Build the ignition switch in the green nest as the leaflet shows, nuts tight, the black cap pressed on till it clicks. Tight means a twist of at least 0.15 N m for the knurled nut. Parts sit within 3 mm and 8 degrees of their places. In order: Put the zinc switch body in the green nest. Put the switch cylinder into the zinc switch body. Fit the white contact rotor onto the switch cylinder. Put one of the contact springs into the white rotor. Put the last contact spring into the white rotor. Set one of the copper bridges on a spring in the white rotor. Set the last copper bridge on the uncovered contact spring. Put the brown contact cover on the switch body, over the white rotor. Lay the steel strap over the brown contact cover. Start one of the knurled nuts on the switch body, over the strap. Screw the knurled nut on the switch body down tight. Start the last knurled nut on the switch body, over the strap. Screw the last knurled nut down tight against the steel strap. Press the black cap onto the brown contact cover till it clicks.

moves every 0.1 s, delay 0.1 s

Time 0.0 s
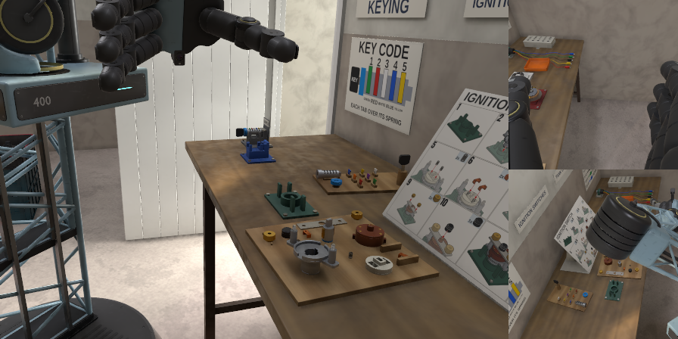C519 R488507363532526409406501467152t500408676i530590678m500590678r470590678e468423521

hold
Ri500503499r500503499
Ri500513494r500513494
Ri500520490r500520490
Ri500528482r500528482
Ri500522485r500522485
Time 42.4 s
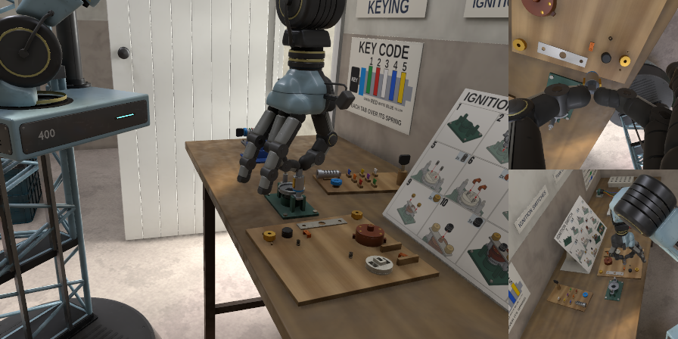C519 R524561428501600500419500442003t500485658i530596676m500511660r470596676e462423500

R500503553500514500500
R499509548500514500500
R500516541500512500500
R500521526501507500500
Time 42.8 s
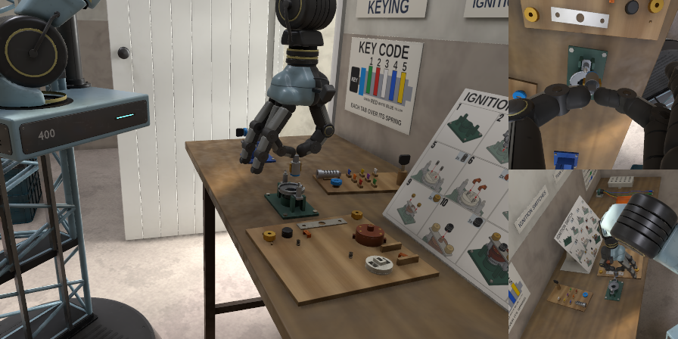C519 R524562453500600499407500463003t500485658i530595677m500511660r470594676e455425516

R500521511501503500500
R499514502
hold
hold
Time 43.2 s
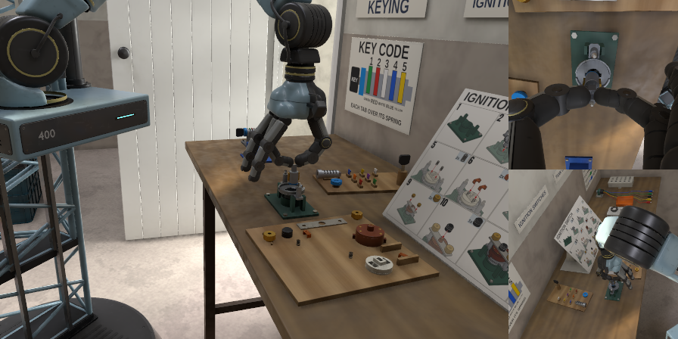C519 R525570460500600500405500470003t500485658i530595677m500511660r470594676e457428520

hold
R499504501
R498508501
R498506501
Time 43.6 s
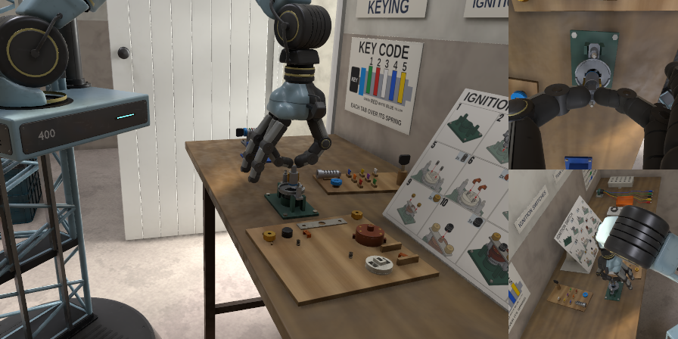C519 R525570460500600500405500470003t500485658i530595677m500511660r470594676e458429520

hold
R500499500
hold
hold
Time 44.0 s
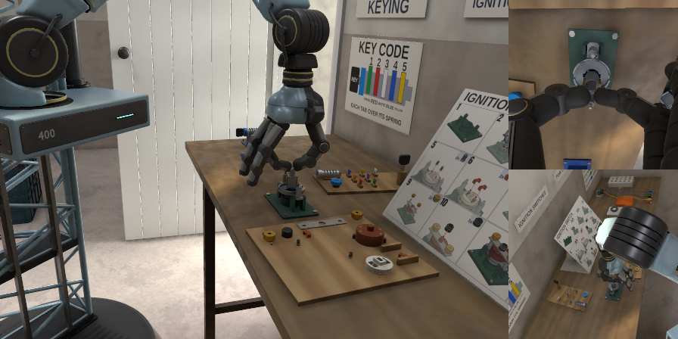C519 R524572461500600500405500470003t500485658i530595677m500511660r470594676e458429520

R500500500
R500501500
R500503500500499500500
R500505500
R500505500
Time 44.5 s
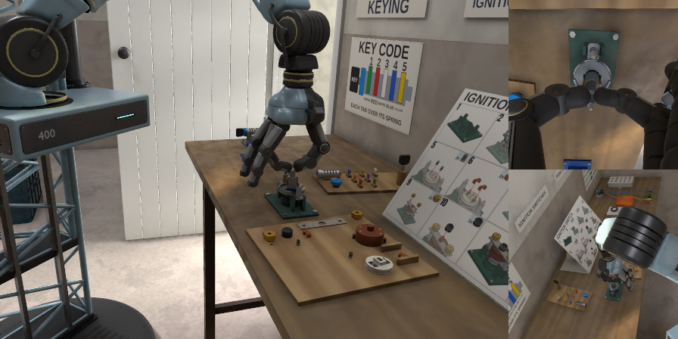C519 R524573461500600500405500469003t500485658i530595677m500511660r470594676e459429520

R500505500
R499505500
R499505500
R500505500
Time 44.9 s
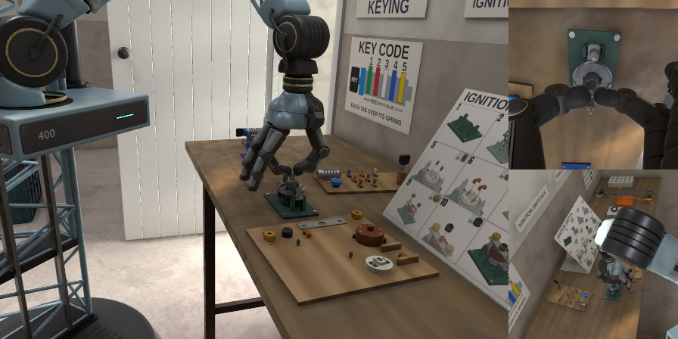C519 R524576461500600500405500469003t500485658i530595677m500511660r470594676e460430520

R500505499
R500505499
R500505500
R500505501
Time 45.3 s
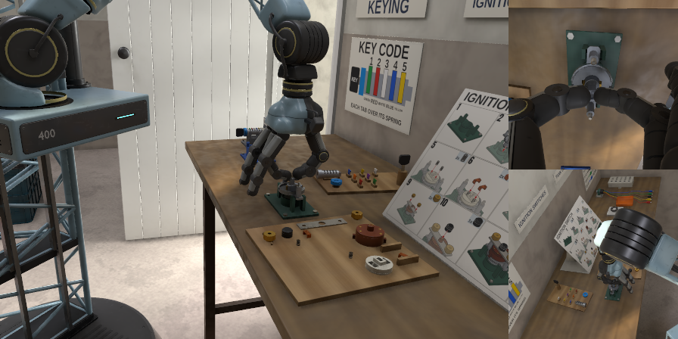C519 R524578461500600500405500469003t500485658i530595677m500511660r470594676e461431520

R500506500e503504502
R500506500e503504502
R500505500e503503501
R500505500e503502500
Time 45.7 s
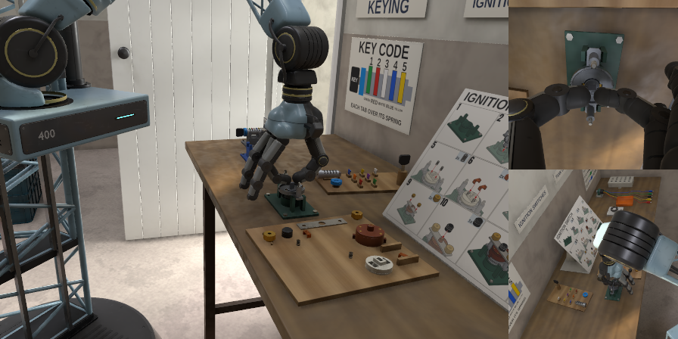C519 R524580461500600500405500469003t500485658i530595677m500511660r470594676e463433520

Re503502500
R500500500
hold
hold
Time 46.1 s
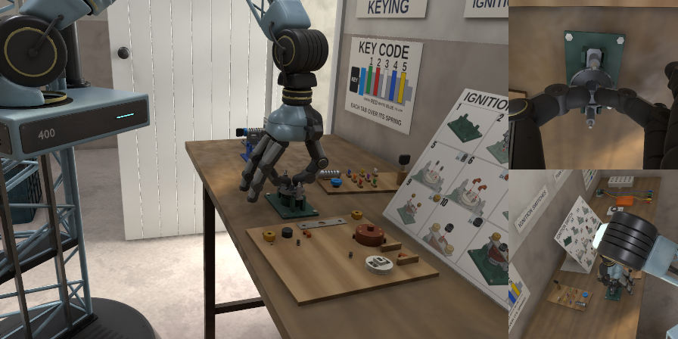C519 R524581461500600500405500469003t500485658i530595677m500511660r470594676e464434520

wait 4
Rt500502499m500497499
Rt500499500m500499500
Rm500501500
hold
Rt500498500m500502500
R499499499t500497500m500503500
Rt500494500i500507496m500507500r500507497
Rt500496500i500517491r500518490
Ri500517490r500520489
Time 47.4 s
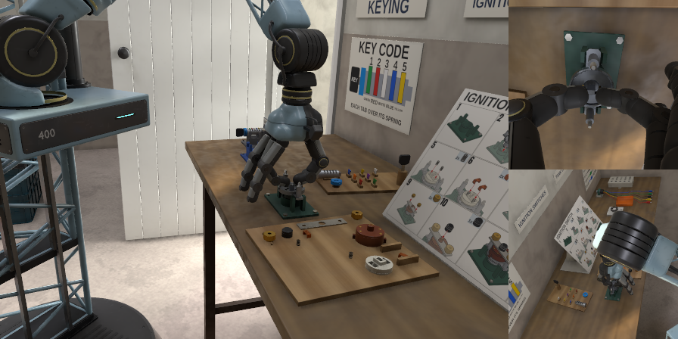C519 R524581461500600500405500469009t500482658i530596676m500514660r470595676e463433520

Ri500516490r500519488
R500499500i500512491r500514490
R500498500i500512490r500509492
R500494500
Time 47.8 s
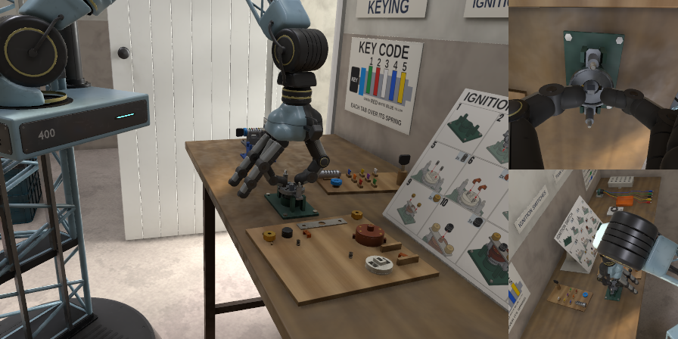C519 R524581461500600500405500469016t500479658i530616664m500518660r470619662e463433520

R500489500i500506495r500503497
R500490500r500503497
R500495500r500503497
Rr500503497
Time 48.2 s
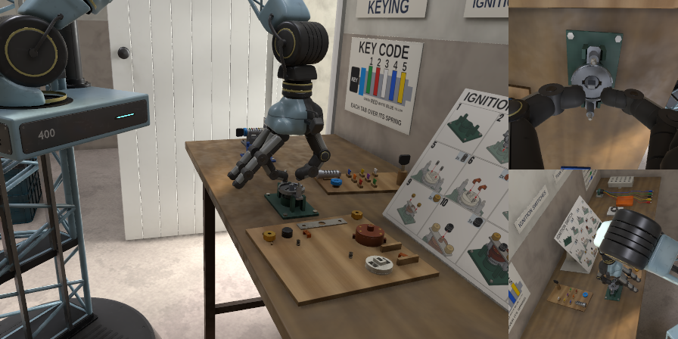C519 R524578461501600500405501469016t500479658i530625657m500518660r470620661e461431520

Rr500503497
Rr500507494
R500491499500497499500r500507494
R501478497500493497500
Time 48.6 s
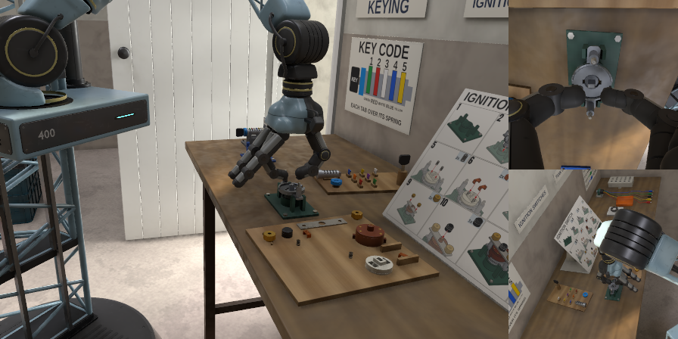C519 R524577461500600500405500469016t500479658i530625657m500518660r470620661e461431520

R505468488499486492500
R511468477497478487500
R513476471495476485500
R512486473494480487500
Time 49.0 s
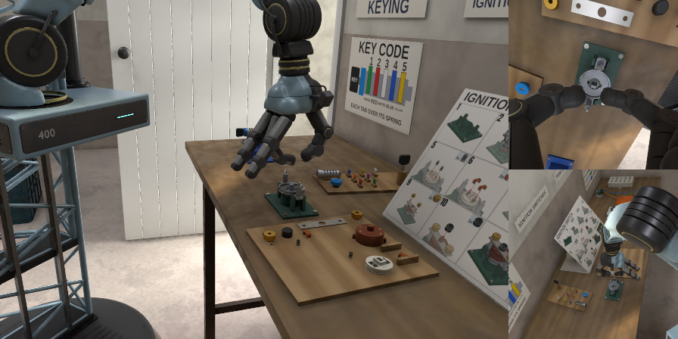C519 R528565454514599498416511446016t500479658i530625657m500518660r470625657e453421512

R511494478494483488500
R511496479494484489500
R510496477493485490500
R511497477492485492500
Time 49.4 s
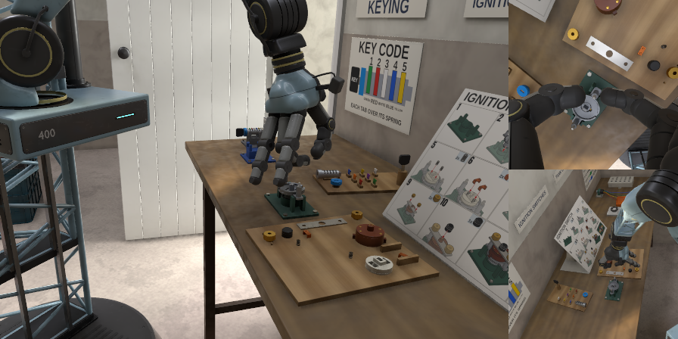C519 R532562444531595495435517426016t500479658i530625657m500518660r470625657e448412496

R511500478491485494500e502497475
R511501478491485495500e504499477
R514501474490483497500e508501474
R519503464487477499500e515506471
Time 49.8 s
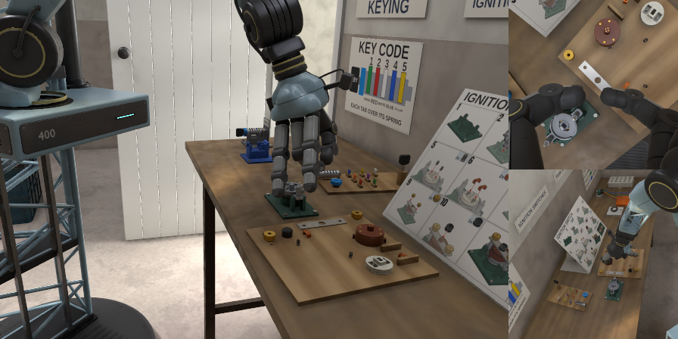C519 R536562436539592491452512413016t500479658i530625657m500518660r470625657e448410484

R524507458487473504500
R524510458489472510500
R524511461492473515500
R522514462495475519500
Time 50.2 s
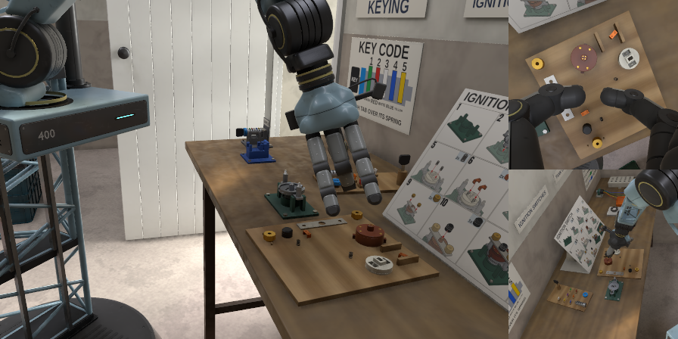C519 R546565417535593490492492401016t500479658i530625657m500518660r470625657e458416477

R521516463498475520500
R519521465500475520500
R517526468502476517500
R512528478503481512500e534540476
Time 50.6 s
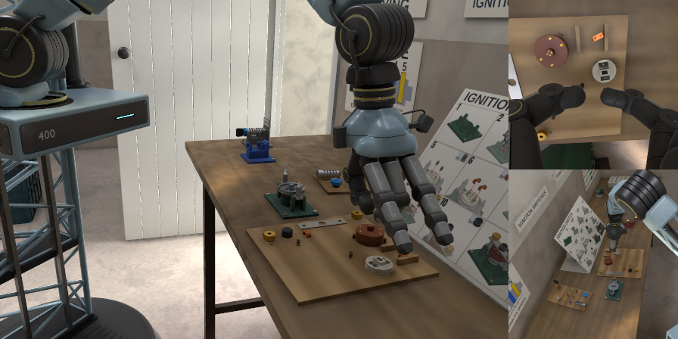C519 R553571403512599496527492404016t500479658i530625657m500518660r470625657e478434471

R506526489502487507500
R502516497501494502500
R501506500500498500500
hold
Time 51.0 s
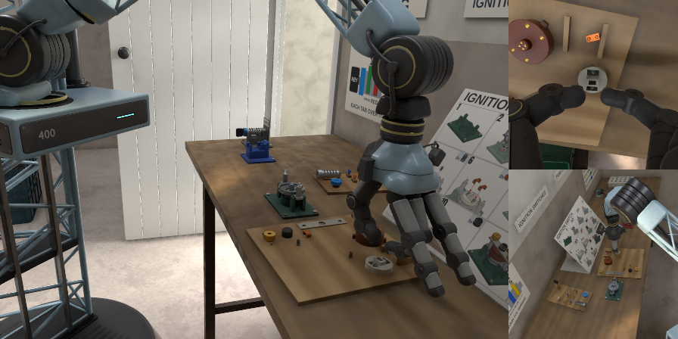C519 R556581397500600500547501412016t500479658i530625657m500518660r470625657e488446463

hold
R500509500
R499516500
R499519500
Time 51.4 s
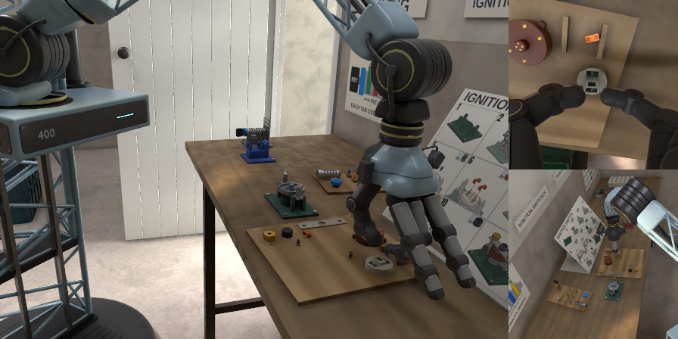C519 R556582397500600500547500412016t500479658i530625657m500518660r470625657e489447463

R500514500
R500508500
hold
Rm500501501
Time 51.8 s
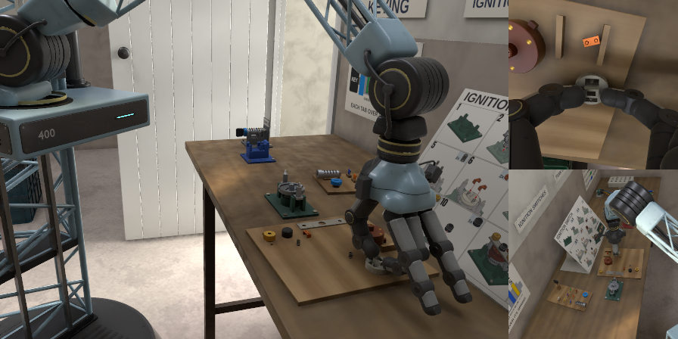C519 R556588397500600500547500412016t500479658i530625657m500518659r470625657e490450462

hold
Rm500499501
R499500501m500496501
R500499501
R500499501m500495500
Rm500495500
Rm500499499
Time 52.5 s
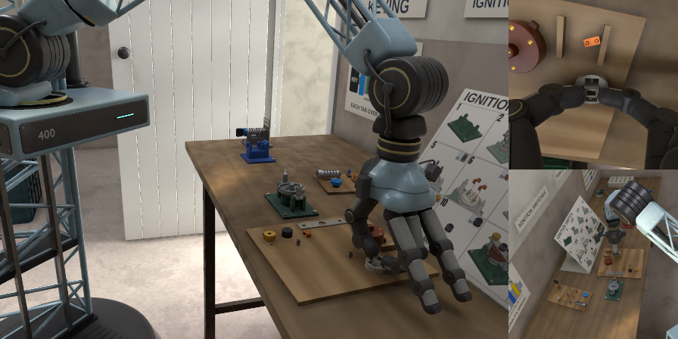C519 R556588397500600500547500412013t500479658i530625657m500515660r470625657e490450462

Rt500502499i500499501m500497498r500499501
R500498500t500504498i500496504m500496497r500496503
R499489500i500494506r500494505
R499477502500502500500i500493506r500494505
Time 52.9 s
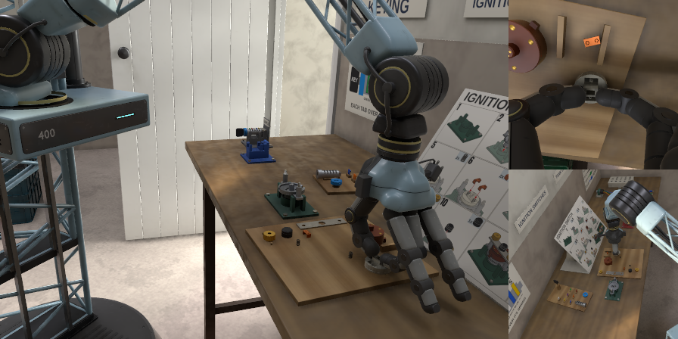C519 R556587397500600500547500412010t500480657i530623659m500513659r470622659e490449462

R496465508500512500500t500504499i500494505m500495499r500492506
R492459515500523500500i500494504m500495498r500492506
R485465528500530500500t500505498i500495504m500493497r500492506e482479536
R479476538500534501500t500506497i500495503m500492496r500492505
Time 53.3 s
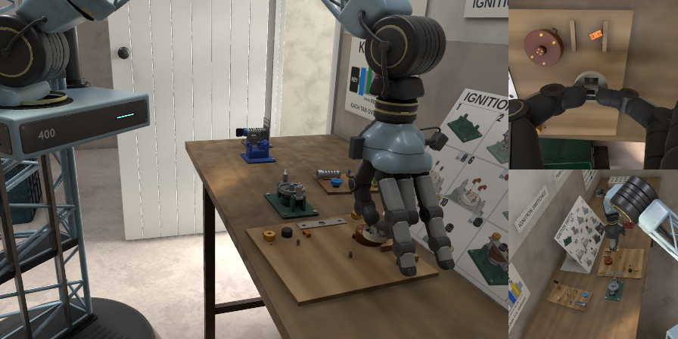C519 R553573402501600500526500403010t500480658i530613667m500513660r470613666e485442468

R476488545500535501500i500498501r500492505
R476494546499536501500i500498501r500492505
R475498547499536501500r500492505
R475499548500536501500e481493546
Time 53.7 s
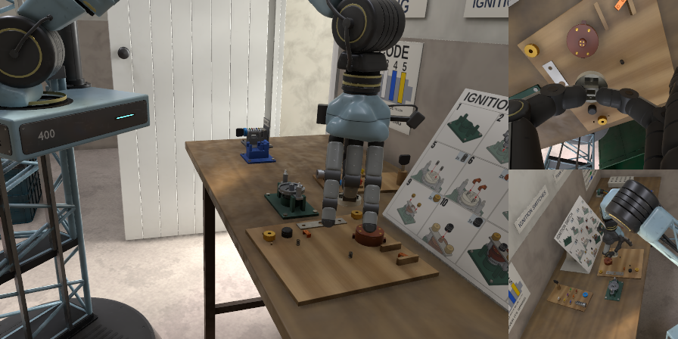C519 R544568421501600500475500403010t500480658i530604673m500513660r470604672e477434486

R474499547500535501500e480495546
R475499546500535501500e478496545
R475500547500535501500e476498544
R475501546500535500500e475500544
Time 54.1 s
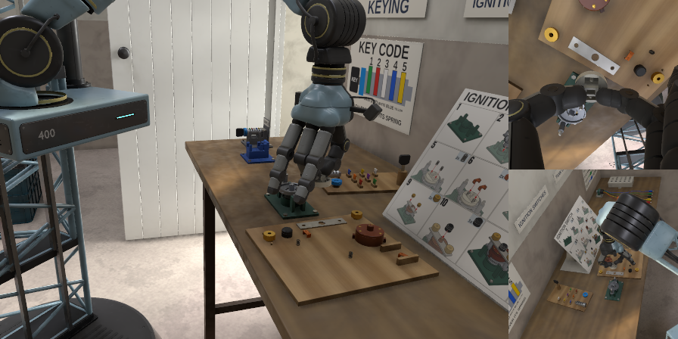C519 R534568441501600500430500429010t500480658i530603673m500513660r470600675e469431506

R477505543500533500500e478503541
R480510538500529501500e483506535
R487516525500518501500
R493518513
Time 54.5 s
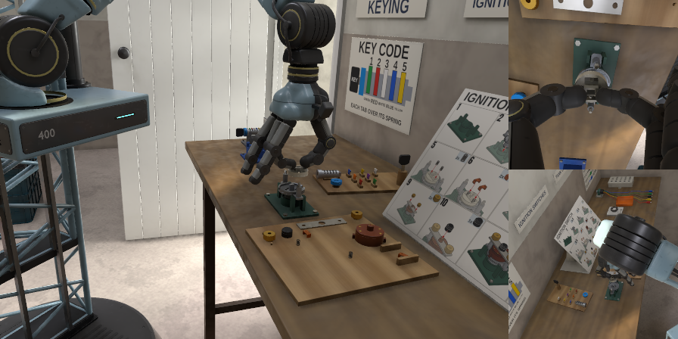C519 R526571459501600500406501467010t500480658i530603673m500513660r470600675e460432523

R497512504
hold
R500500500
R500500500
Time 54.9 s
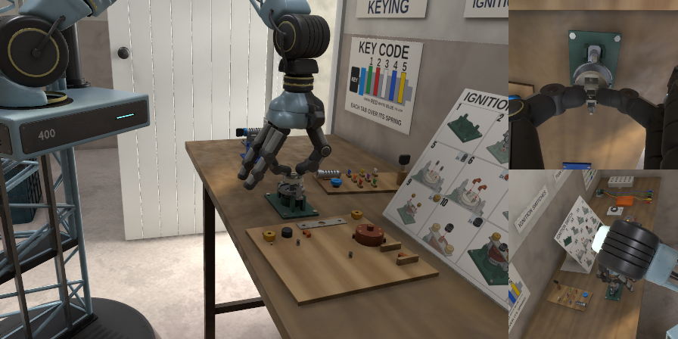C519 R524575461501600500405500469010t500480658i530603673m500513660r470600675e461434525

hold
R499502500502500501500
R498504500503500502500
R499504499
hold
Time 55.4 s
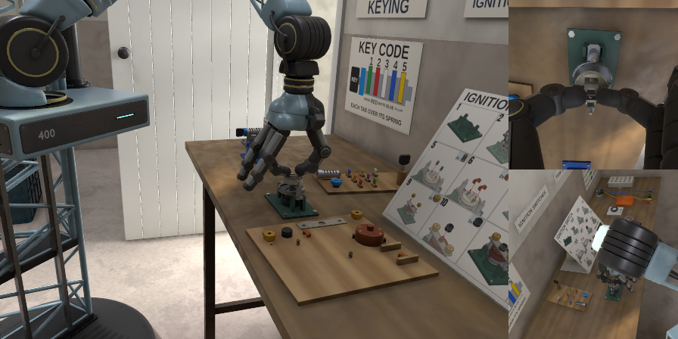C519 R524576461499600502405500469010t500480658i530603673m500513660r470600675e462435524

hold
hold
hold
R499500501
R499502501
